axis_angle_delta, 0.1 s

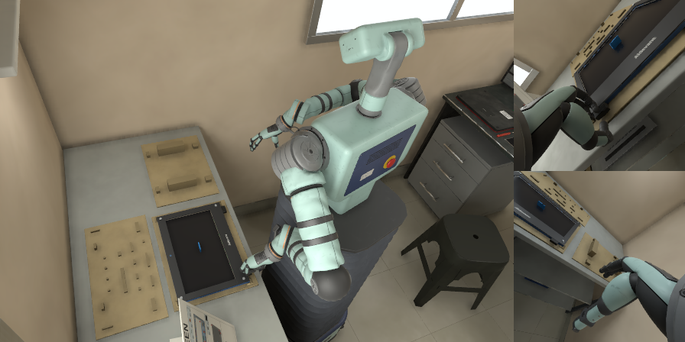R 326 40 995, 2 3 -100, 53 84 3, 81, tips 13 -10 103, 18 89 104, 3 89 106. L 0 317 833, 1 2 -100, -26 -97 -2, 9, tips 14 -23 90, 15 -54 88, 6 -37 62. Base. Camera -448 761 2005, 51 -45 -73, -59 -80 9

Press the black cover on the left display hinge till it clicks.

right position: 0.0 0.1 0.0; rotation: -0.80 0.60 0.01 0.1; thumb: 0.0 0.0 0.0; index: 0.0 0.0 0.0; middle: 0.1 -0.1 0.1
left position: -0.1 -0.2 -0.5; rotation: -0.88 0.48 -0.02 1.2; gripper: 1.1; thumb: 0.0 0.0 0.0; index: -0.1 -0.3 0.6; middle: 0.0 0.0 0.0
base: 0.0 0.0 0.0
